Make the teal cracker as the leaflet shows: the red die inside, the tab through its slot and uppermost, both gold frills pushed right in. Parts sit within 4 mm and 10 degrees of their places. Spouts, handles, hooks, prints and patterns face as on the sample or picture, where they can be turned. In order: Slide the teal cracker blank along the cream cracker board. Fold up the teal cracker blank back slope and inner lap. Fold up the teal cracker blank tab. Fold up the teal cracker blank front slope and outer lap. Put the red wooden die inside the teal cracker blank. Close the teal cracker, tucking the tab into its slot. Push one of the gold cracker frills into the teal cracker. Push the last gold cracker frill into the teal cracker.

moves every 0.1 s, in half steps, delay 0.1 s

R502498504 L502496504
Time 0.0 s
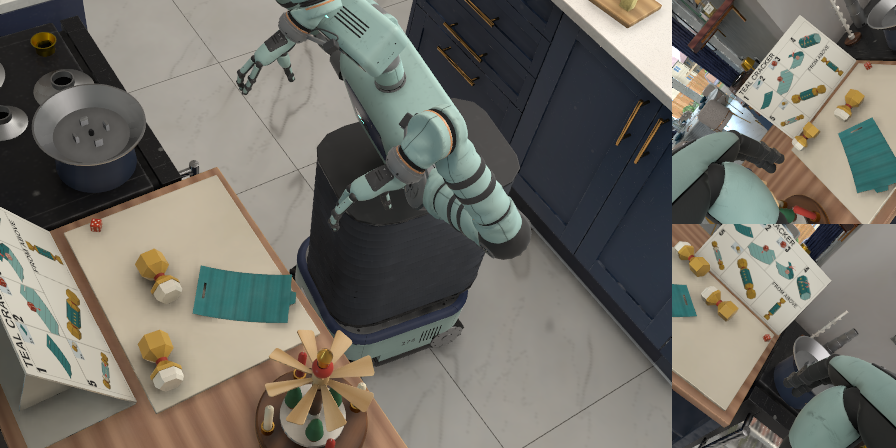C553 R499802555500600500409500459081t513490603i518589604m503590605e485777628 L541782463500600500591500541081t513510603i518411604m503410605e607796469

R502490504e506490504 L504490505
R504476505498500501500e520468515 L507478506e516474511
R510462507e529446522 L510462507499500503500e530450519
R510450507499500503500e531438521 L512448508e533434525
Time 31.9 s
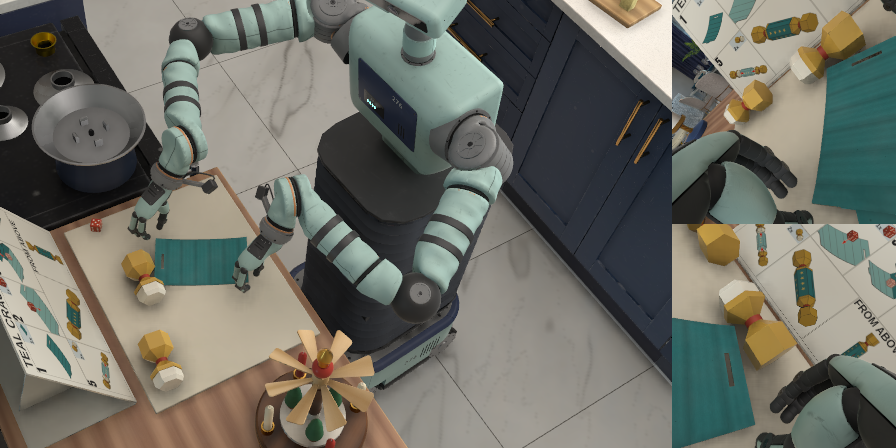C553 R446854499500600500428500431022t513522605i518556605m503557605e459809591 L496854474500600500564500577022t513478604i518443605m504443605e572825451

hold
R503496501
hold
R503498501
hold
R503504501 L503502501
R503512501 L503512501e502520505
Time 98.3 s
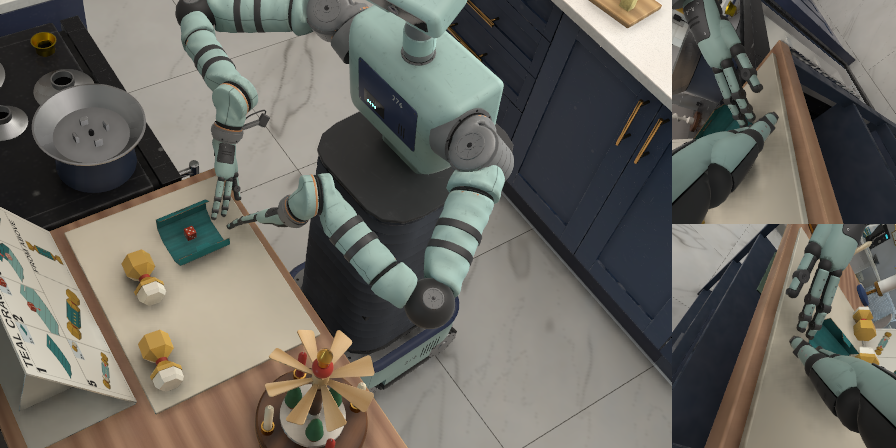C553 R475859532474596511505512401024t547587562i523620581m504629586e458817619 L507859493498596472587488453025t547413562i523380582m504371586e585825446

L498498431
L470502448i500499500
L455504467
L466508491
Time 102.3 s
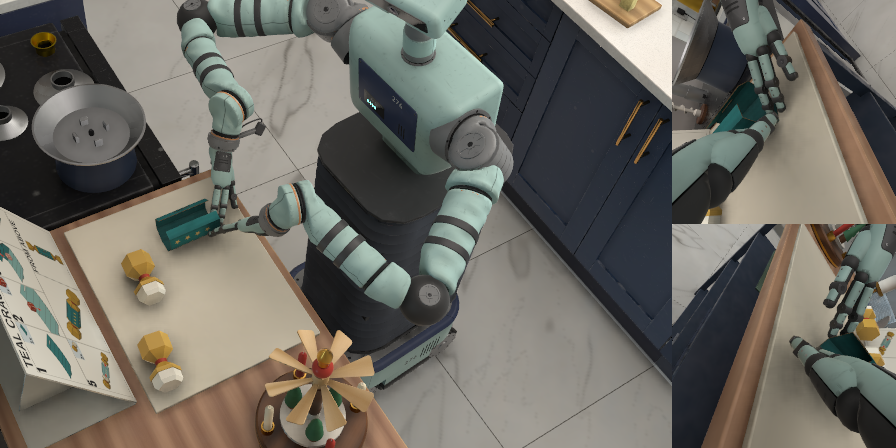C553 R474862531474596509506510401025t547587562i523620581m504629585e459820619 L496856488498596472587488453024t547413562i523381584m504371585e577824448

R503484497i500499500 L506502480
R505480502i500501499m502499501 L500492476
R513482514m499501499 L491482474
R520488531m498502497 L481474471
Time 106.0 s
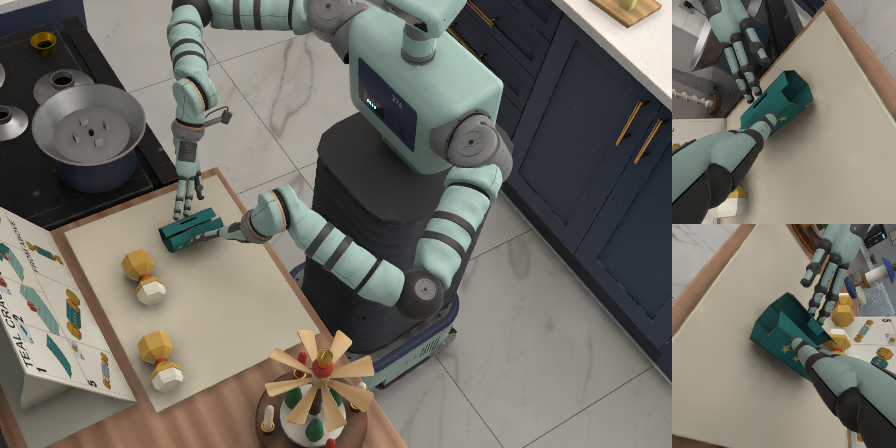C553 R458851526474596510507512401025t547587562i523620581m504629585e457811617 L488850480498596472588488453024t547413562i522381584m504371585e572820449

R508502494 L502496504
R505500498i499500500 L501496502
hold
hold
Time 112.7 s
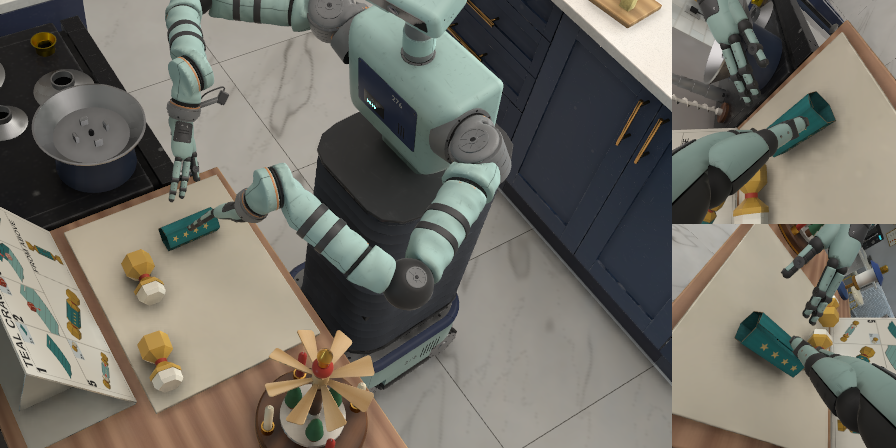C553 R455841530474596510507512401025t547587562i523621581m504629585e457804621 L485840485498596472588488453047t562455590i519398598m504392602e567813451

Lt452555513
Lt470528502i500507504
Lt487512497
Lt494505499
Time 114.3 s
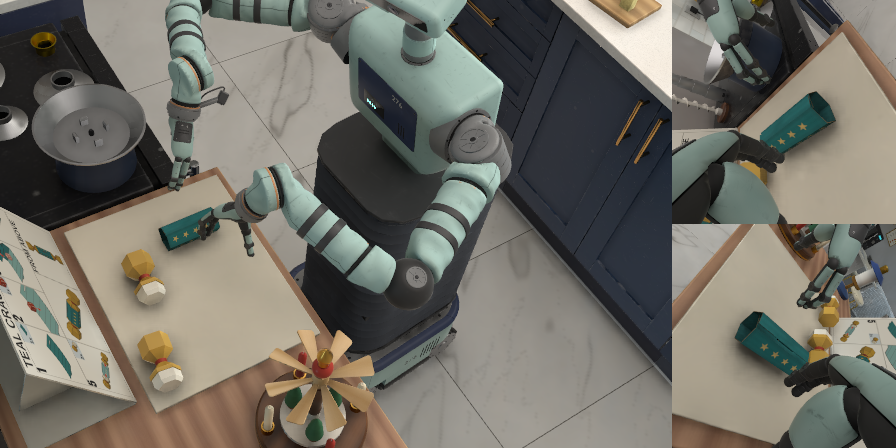C553 R455841530474596510507512401081t513489603i518590604m504590605e457804621 L485840485498596472588488453081t513511603i518411604m504410606e567813451

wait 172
R500496489t500507502i500489502m500495500 L505496496t500490501i500509501m500506499
R497496473500504500500t500513502i500483502m500489500 L508492488t500484501i500515501m500511499
R494496452496520500500t500513501i500484501m500488500 L512490477t500485501i500514501m500511500
R492496433491536500500i500495500m500488500 L516488467t500494500i500505500m499512500
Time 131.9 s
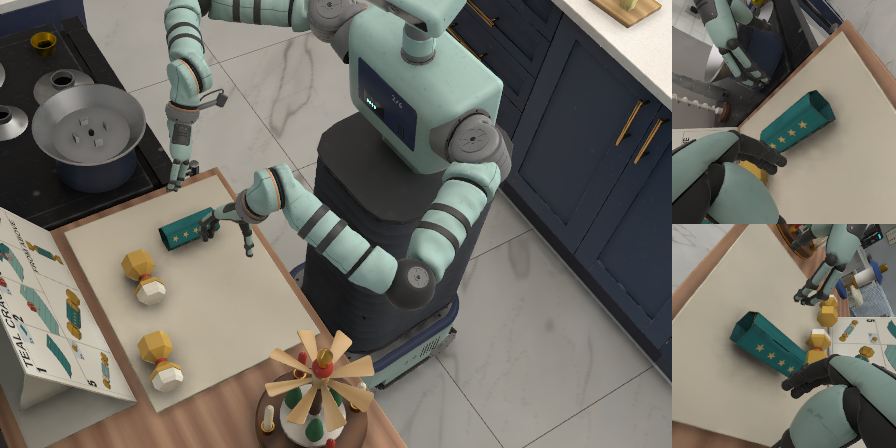C553 R454840526474596510503512401071t512496604i518577606m504583605e456805615 L486840483498596472588488453067t513500604i518422605m504418605e569813449

R490498417489550500500t500506500i500497500m500495500 L521484458t499495500i500504500m499506500
R488498405487558499500m500495500 L526480449m500505500
R489496400487560499500t500502498m500497500 L528478444t500496500i500501500m500499500
R489496400486562502500t500496500i500497500 L528476440t500492500i500504500m500502500e536496486
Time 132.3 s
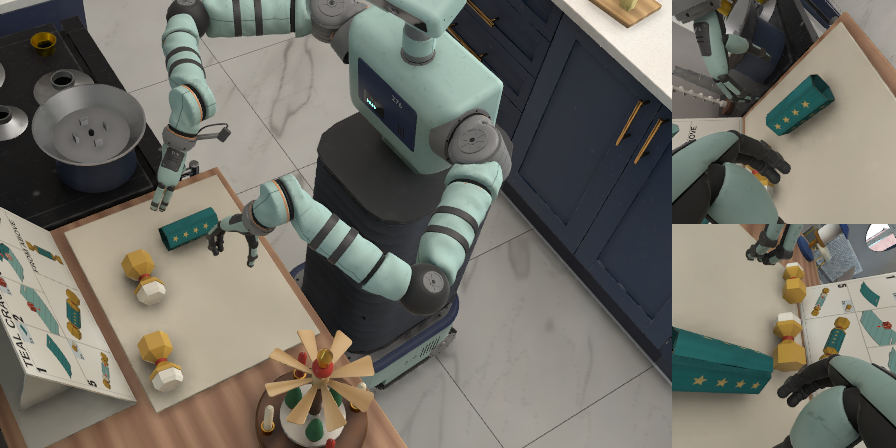C553 R452841507480597512465504406056t513505605i518573606m504574605e458805594 L490836473498596472588488453054t512493604i518427605m503426605e576811446

R487496401485562506500t500503500i500494499m500496499 L530476439t500499500i500501500m500501500e534496487
R487496401486560508500t500499500i500501500m499500500 L530476439t500501500m500503500e532492488
R487496407488556507500t500506500i500499500m500499500 L528478444
R490496417488550507500t500499499i500503500m500501500 L526480449
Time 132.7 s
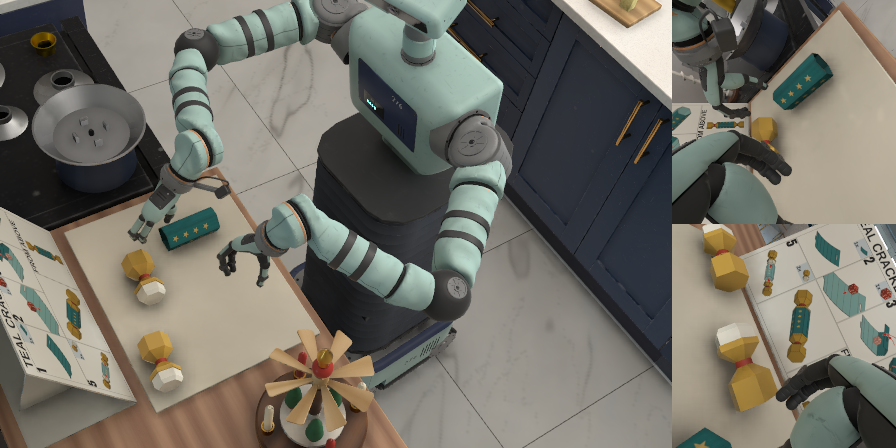C553 R448841485483598512427496432052t513506605i518570605m504571605e469803567 L496832459498596472588488453051t513491605i518429605m503427605e584809443

R494500437490536507500t500499500i499500500 L521482458
R496502456493520505500t500503500i500497500m500498500 L517484469t500501500
R497510477496508502500t500501500i500501500m499500500 L509488481
R498518495 L506492489
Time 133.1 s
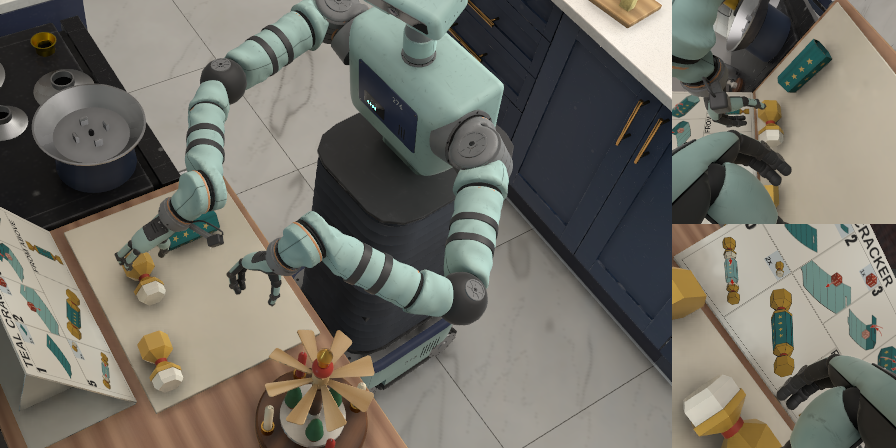C553 R447842471483598511413491451051t513507605i518569605m504571605e481803553 L501829449498596472588488453051t512492604i518429605m503428605e589807442

R498512501m500501500 L503494497
hold
hold
hold
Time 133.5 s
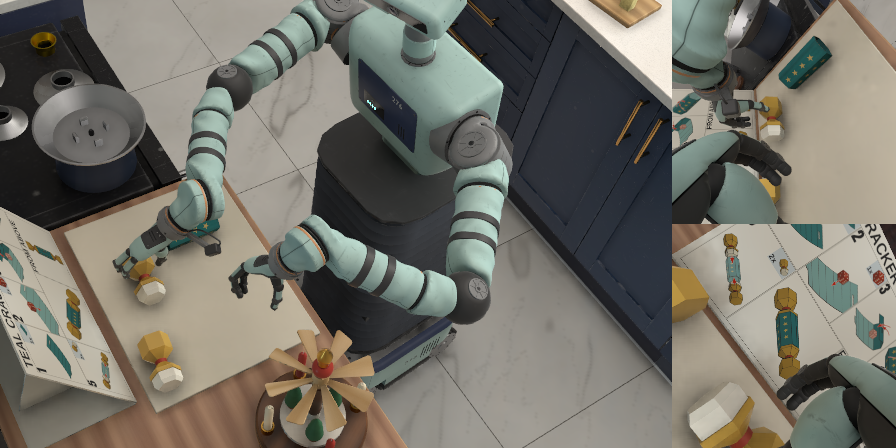C553 R446844470483598511413490451052t513507605i518572605m503571605e481804553 L501828448498596472588488453052t512493604i518429605m503428605e589807442

R502498505
hold
L498496505
hold
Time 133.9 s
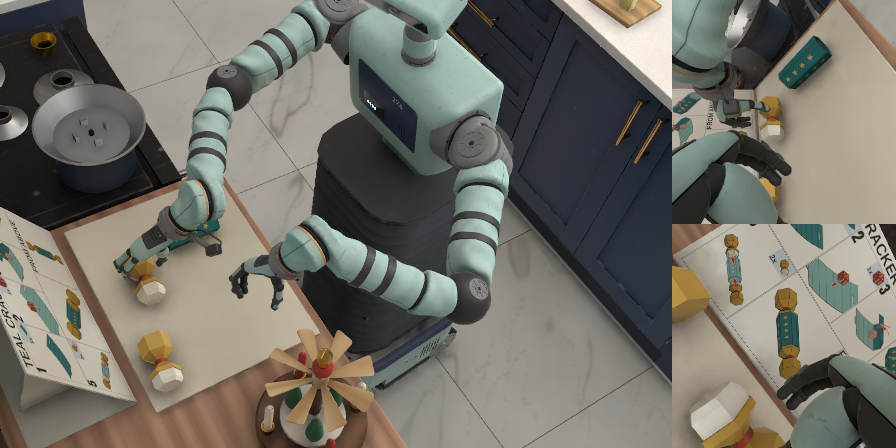C553 R447844470483598511413490451052t513507605i518572605m504571605e481804553 L501828448498596472588488453052t512493604i518429605m503428605e589807442

hold
L502496504
hold
R502498504t500502500i500497500m500497500
R502516505t500504500i500495500m500495500
R502532505i500495500
R502536505t500504500i500495500m500495500
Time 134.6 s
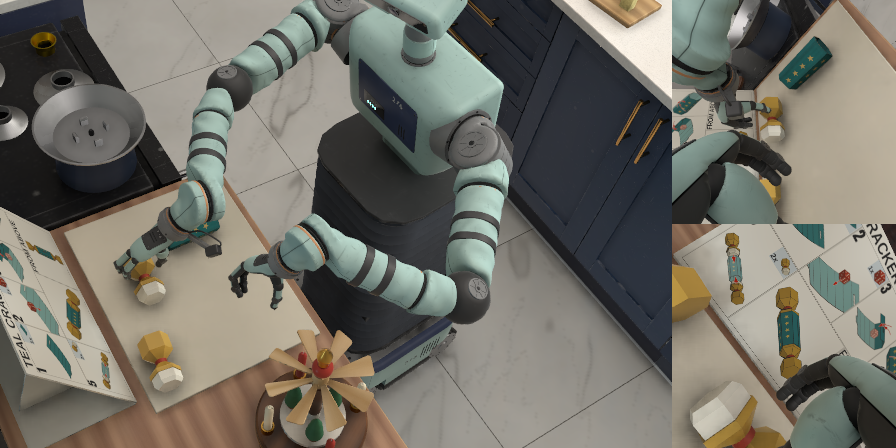C553 R447847471483598511413490451046t513509605i518568605m504568605e481806553 L501828448498596472588488453052t512493604i518429605m503428605e589807442

R502534505t500504500i500495500m500495500
R503522503t500504500i500495500m500495500
R502508504t500504500i500495500m500495500
Rt500504500i500495500m500495500
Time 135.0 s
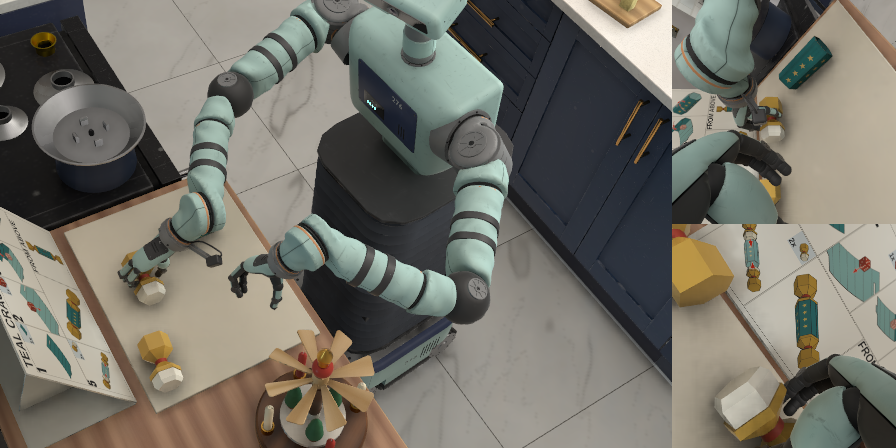C553 R447854470483598511413490451037t513513605i518563605m504563605e482809553 L501828448498596472588488453052t512493604i518429605m503428605e589807442

Rt500505500i500495500m500495500
Rt500505500i500495500m500495500
Rt500505500i500495500m500495500
Rt500505500i500495500m500495500
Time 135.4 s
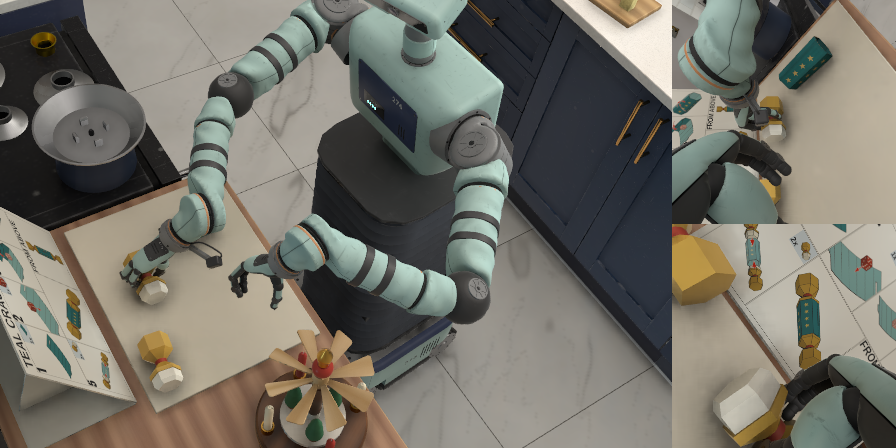C553 R447854471483598511413490451026t513518605i518557605m504557605e482809553 L501828448498596472588488453052t512493604i518429605m503428605e589807442

Rt500501500i500499500m499500500 L499498503500498500500
R502486505t500506498i500497499m500499499 L489500505501492502500
R501474506500498500500t501512497i500494498m500498499 L476502506502482504500
R498474514500484500500t501515496i500491497m500496498 L458508510503468507500
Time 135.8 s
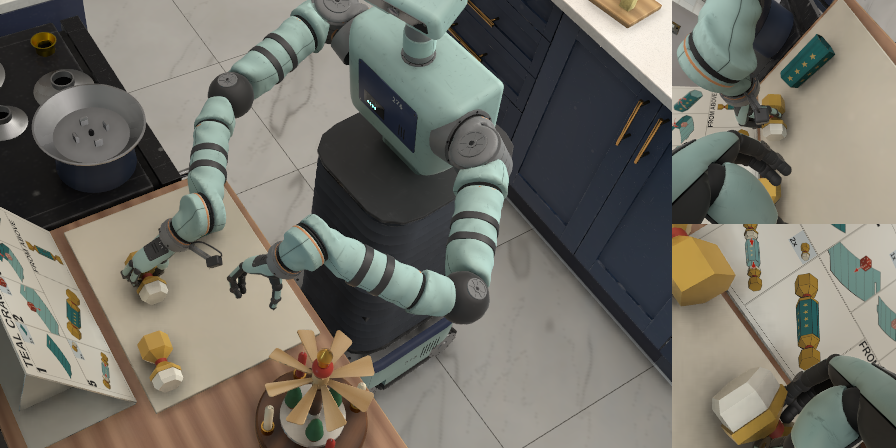C553 R447852471483598511413490451023t513520605i518555605m503556605e481808553 L499829448499596472590489458052t512493604i518429605m503428605e587808442

R496480521500466500500t501513497m500495498 L439514510505456511500
R494488527500448500500m500494498 L421520509504446514500
R492494527501436502500 L412524504505438515500
R492496527501430502500e454504569 L413526486505442515500
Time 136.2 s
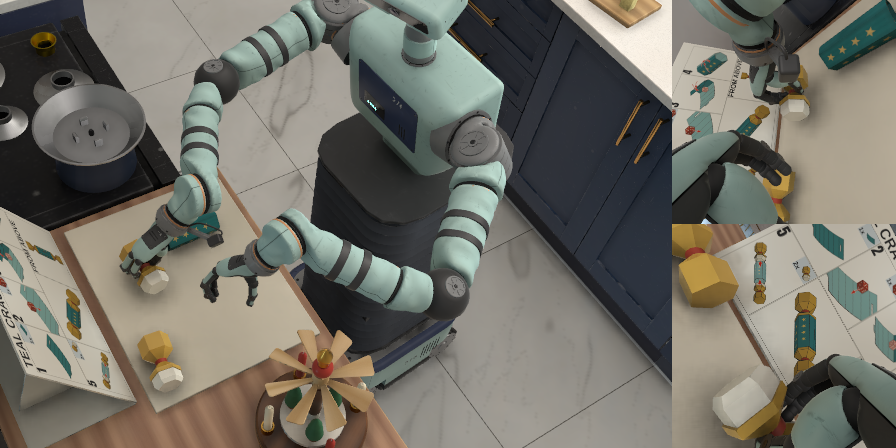C553 R445849474480598505432490427020t513522604i518554605m503556605e469809567 L484833449501597476600497492052t512493604i518429605m503428605e574810446

R492496527500428500500t500512497e462502563 L420526463504452514500
R494496527500428500500 L432526445503460512500
R493498525500428500500 L444524433501468508500
R492498526500428500500 L457520432501476506500
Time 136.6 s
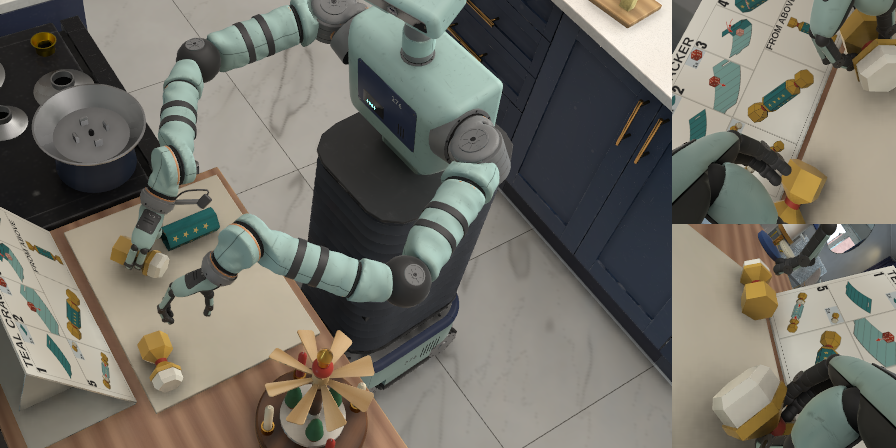C553 R444849480478597494481490402020t513522604i518554605m504556605e463810580 L467840440501598481596505527052t512493604i518429605m503428605e561812454

R492496526500430500500 L465516441499480507500
R493498525500432500500 L477510458499484507500
R493498523498434501500 L487504475500490504500
R495500519498446501500 L495502489
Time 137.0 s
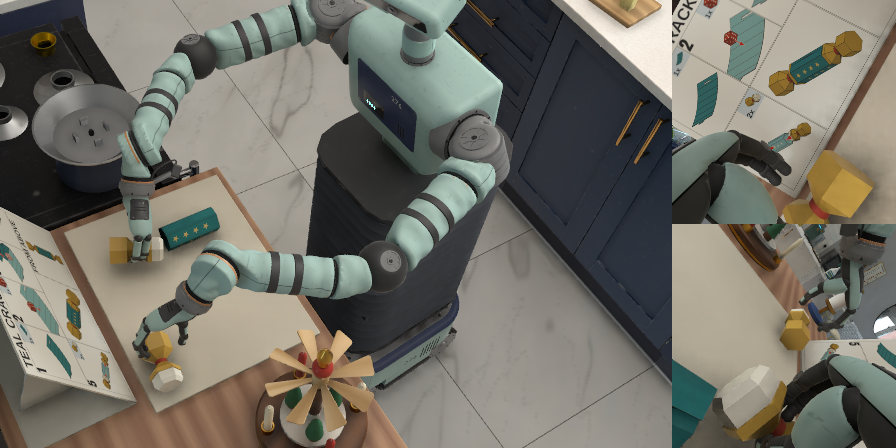C553 R441849485484597484533490406020t513522604i518554605m504556605e463814581 L460844428500598482591508540052t512493604i518429605m503428605e554811459

R497504519500460500500
R499512513501478502500 L504496500498500501500
R501516506
R502510504 L503496503
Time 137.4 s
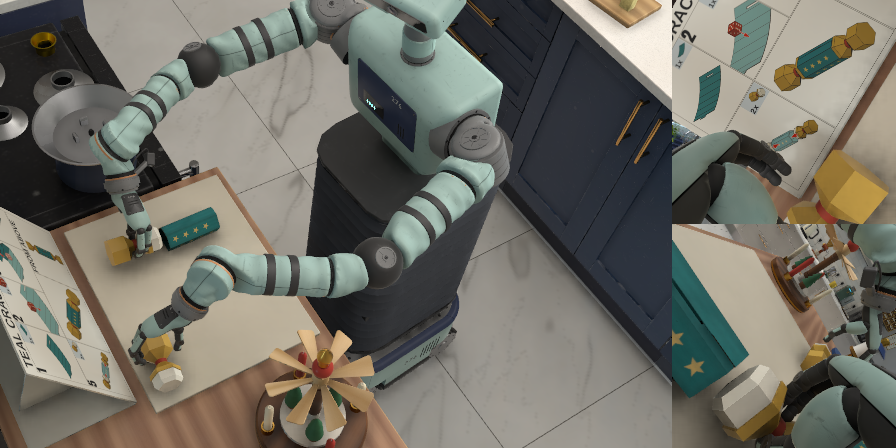C553 R440852487488597480555490417020t513522604i518554605m504556605e464816579 L459844427500598481591508541052t512493604i518429605m503428605e553811459

hold
hold
hold
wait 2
R504496505 L505496502
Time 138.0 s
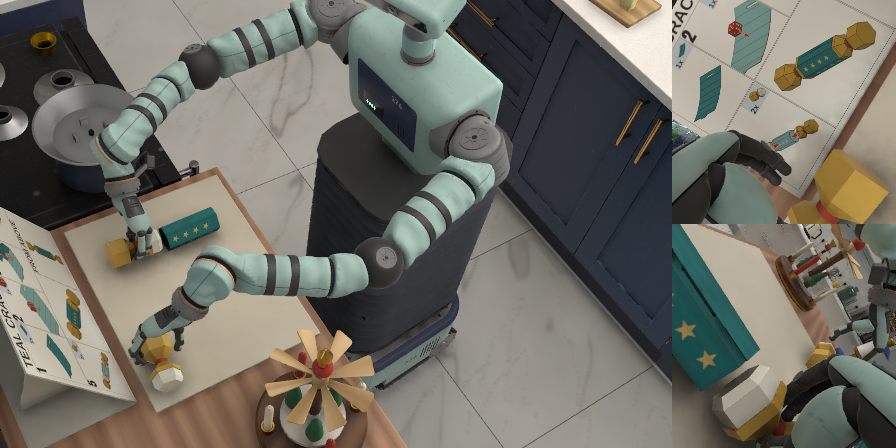C553 R440853487488597480555490417020t513522604i518554605m504556605e464816579 L459844427500598481591508541052t512493604i518429605m503428605e553811459

hold
hold
hold
L505516502t500495500i500505500m500505500
L508534503
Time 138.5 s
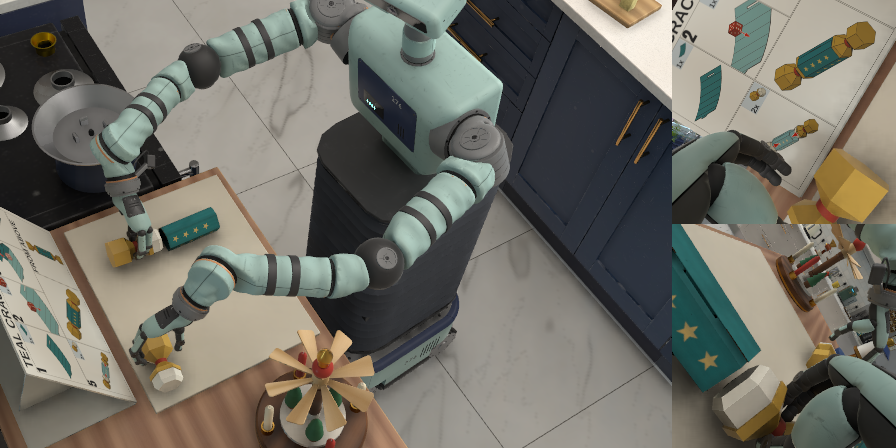C553 R440853488487597480555490417020t513522604i518554605m504556605e464816579 L459845427500598481591508541052t512493604i518429605m503428605e554812459

L505538502i500505500m500505500
L503534501t500496500i500505500m500505500
L503522503t500496500i500505500m500505500
L504508505t500496500i500505500m500505500
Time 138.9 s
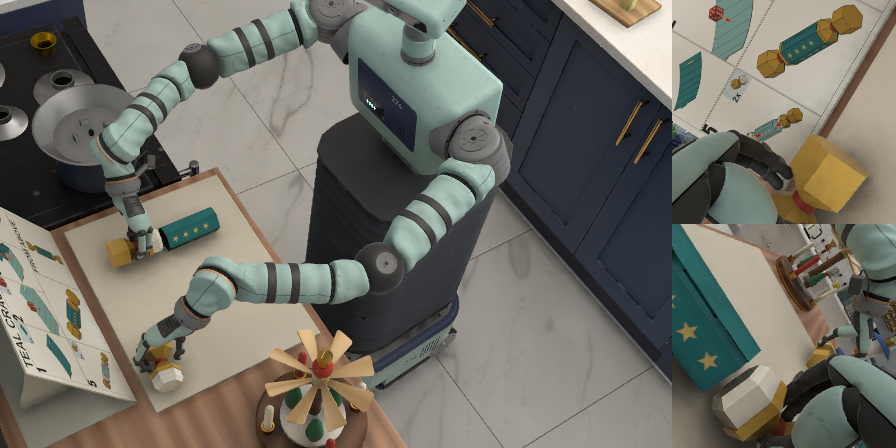C553 R440853488487597480555490417020t513522604i518554605m504556605e464816579 L460853427500598481591508541040t513487605i518435605m503435605e554816459

Lt500496500i500505500m500505500
Lt500496500i500505500m500505500
Rm500493497 Lt500496500i500505500m500505500
Lt500496500i500506500m500505500
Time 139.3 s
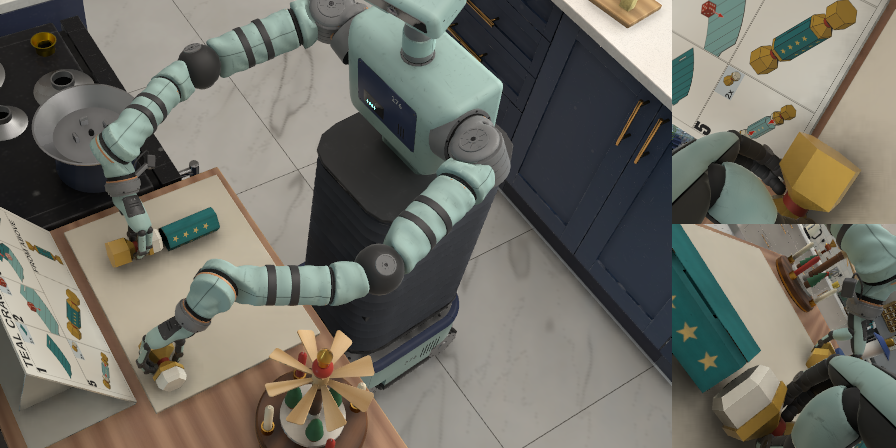C553 R440853488487597480555490417020t513522604i518554605m504556605e464816579 L460854427500598481591508541030t513483605i518441605m503441605e554816459

Lt500495500i500506500m500505500
L503494501t500500499i500506500m500505500
L503484503t500496499i500502499m500501499
L504474509t501490498i500504498m500501499
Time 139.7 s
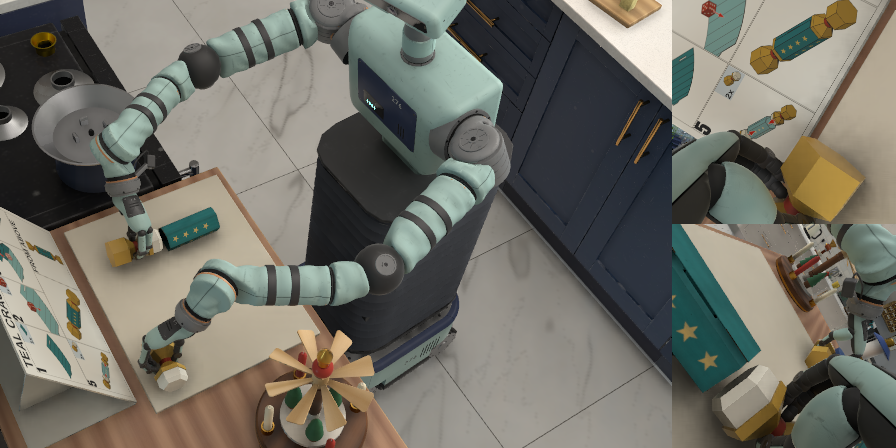C553 R440853488487597480555490417020t513522604i518554605m504555605e464816579 L460854427500598481591508541024t513482605i518446606m504445606e554815459

L512472532500506500500t501484496i499506497m500502498
L521476558500516500500t501485497
L531484580500530500500i500508498m500506498
L537492593502542499500t500489498
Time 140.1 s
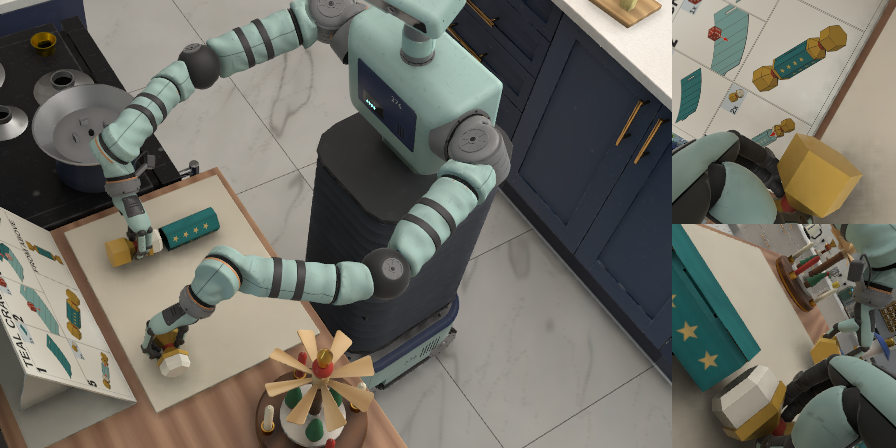C553 R440853488488597480555490417020t513522604i518554605m504555605e464816579 L463849436498598481594509533020t513477604i517447605m504444605e561817455

L539494599504548498500
L537496599504550498500
L538496597504550498500
L543496597504548498500
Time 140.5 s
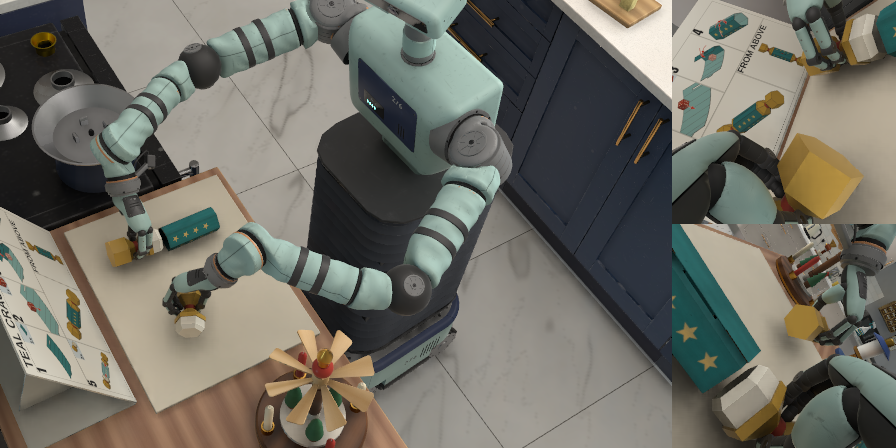C553 R441853488488597480555490417020t513522604i518554605m504555605e464816579 L470848458491598483600508497019t513478604i518448605m504445605e569821451

L546498595504550498500
L550500594504552498500
L555500590504552498500
L558500586504554498500
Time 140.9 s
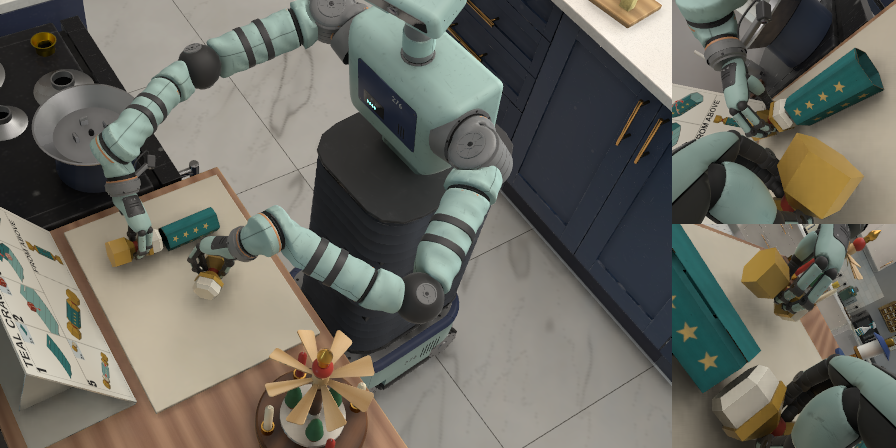C553 R441853488488597480555490417020t513522604i518554605m504555605e464816579 L480848478487598489592508461019t513478604i518448605m504445605e575824449

L563502584504556498500
L564504581504554498500
L551506576502544499500
L533506571501534497500
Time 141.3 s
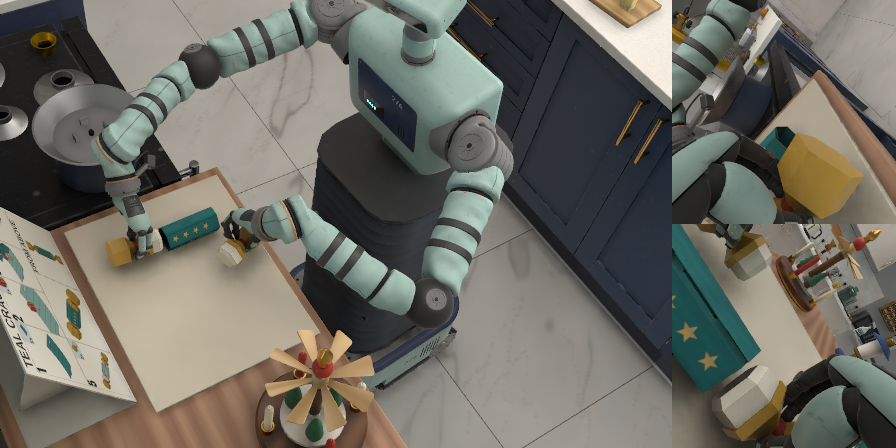C553 R441853488487597480555490417020t513522604i518554605m504555605e464816579 L493849496484599496569508428020t513478604i518448605m504445605e578826449

L512506567503524497500
L495506563502514499500
L480506559500510500500
L473506553500510500500
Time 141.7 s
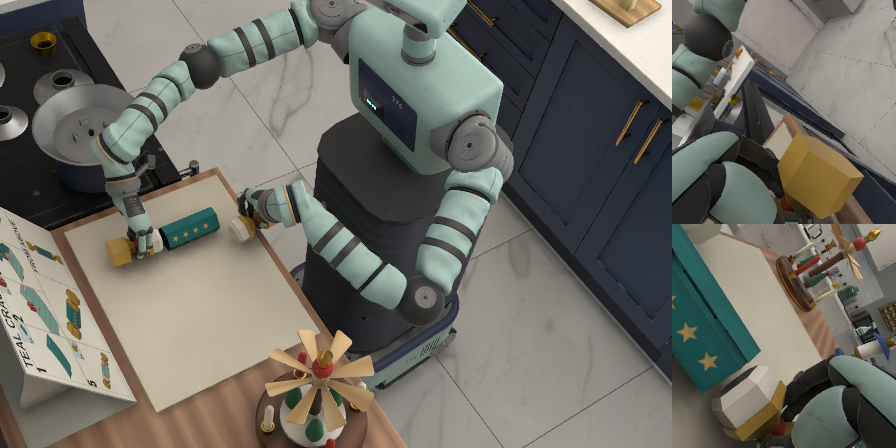C553 R440853488487597480555490417020t513522604i518554605m504555605e464816579 L495852511484599499557508418020t513478604i518448605m504445605e570828453

L477504541502508499500
L484502529
L493498514501502502500
L500496504
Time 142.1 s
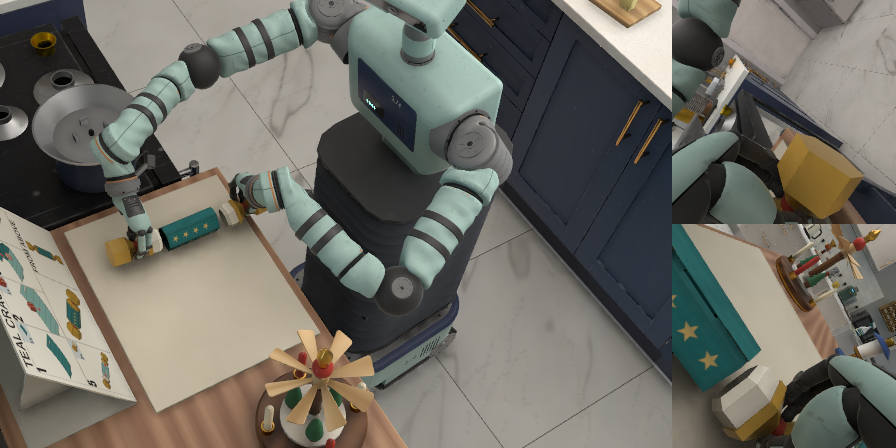C553 R440853488488597480555490417020t513522604i518554605m504555605e464816579 L490853519485599500553508416020t513478604i518448605m504445605e564829457

hold
L503498501
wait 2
Li500505498
L500498500
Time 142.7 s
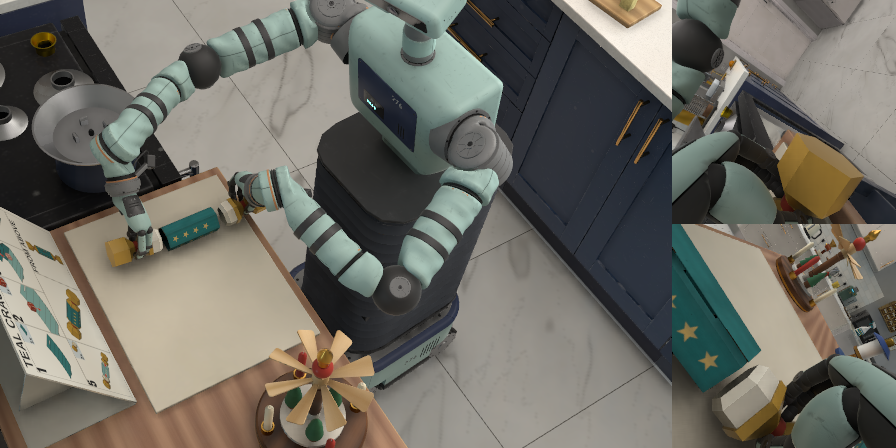C553 R440853488488597480555490417020t513522604i518554605m504555605e464816579 L489853519484599500553509415020t513478604i518448605m504445605e564829457

hold
hold
hold
R505498502495498493500 L497498499505500507500
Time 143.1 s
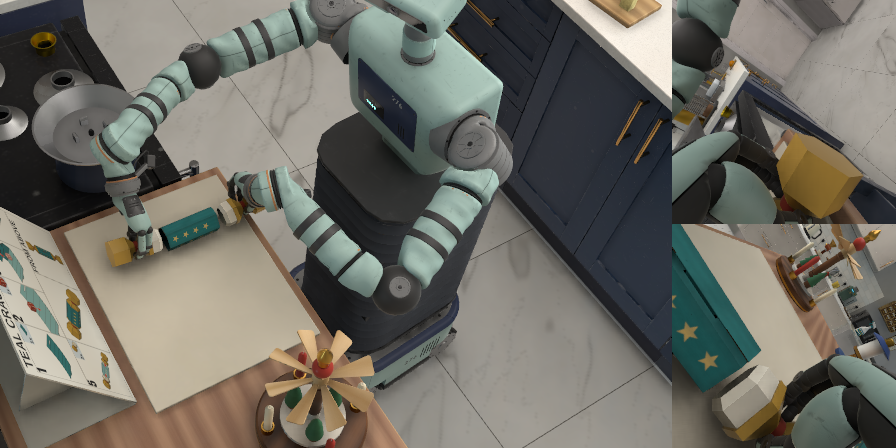C553 R440853488487597480555490417020t513522604i518554605m504555605e464816579 L489853519484599500553509415019t513478604i518448604m504445605e564829457

R510500502490494487500 L492502497510500513500
R512502503487494486500 L490504498511500515500
R511502504488494488500 L490502498511500515500
R506500504494496492500 L496500500507500510500
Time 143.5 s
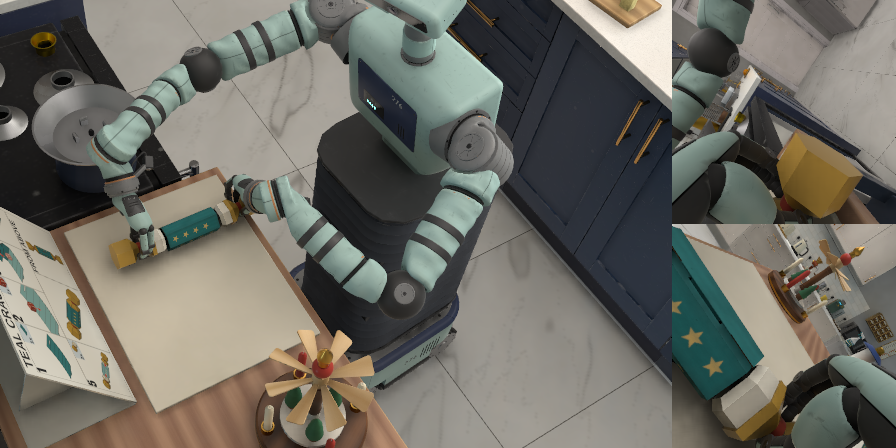C553 R443854488498596472557478421020t513522604i518554605m504555605e465820580 L486854518474596508551521417019t513478604i518448604m504445605e568835458

hold
hold
R509496505 L497498499498502501500
R514496507503500501500 L492500497499502503500
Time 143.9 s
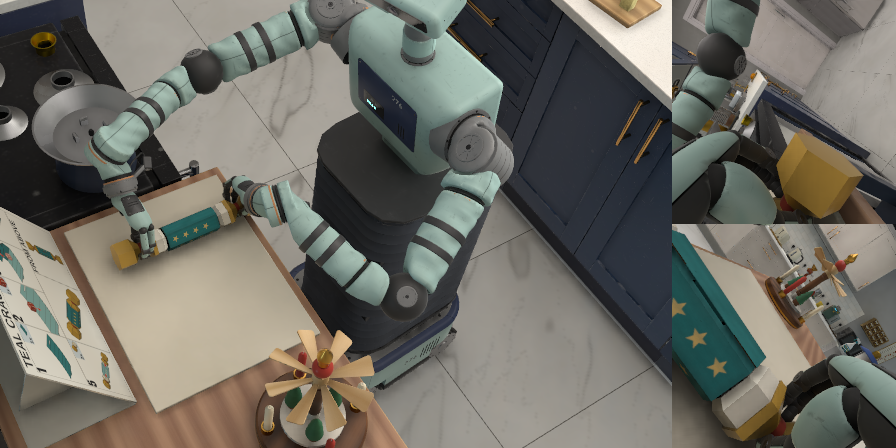C553 R443854488500596471557477421020t513522604i518554605m504555605e465820580 L486854518472596509550522416019t513478604i518448604m504445605e568836458

R512498508505500498500 L491500495500502504500
R512498508505500496500 L493498494498500505500
R513496505503500497500 L494498496497500503500
R512496508501500497500 L493498494497500503500
